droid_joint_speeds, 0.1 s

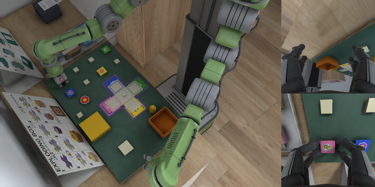R joints 12 35 9 49 37 -113 -65, 617 -312 893, 0 0 -100, 0 100 0, 37, tips 18 -27 147, 18 26 146, -18 26 146, -18 -27 146. L joints 23 23 45 23 130 148 -125, 510 331 953, -29 -29 -91, 71 -71 0, 124, tips 18 70 147, 18 -70 147, -18 -70 147, -18 70 147. Torso joints 815. Base. Camera 727 509 2085, -27 -37 -89, -77 64 -3

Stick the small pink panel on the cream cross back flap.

[-0.04, 0.00, 0.02, 0.00, 0.02, -0.03, 0.05, 0.82, 0.000, 0.000, 0.000, 0.000, 0.000, 0.000, 0.000, 0.000, 0.000, 0.000, 0.000, 0.000, 0.00, 0.00, 0.00, 0.00, 0.00, 0.00, 0.00, 0.02, 0.000, 0.000, 0.000, 0.000, 0.000, 0.000, 0.000, 0.000, 0.000, 0.000, 0.000, 0.000, 0.000, 0.000, 0.000, 0.00]
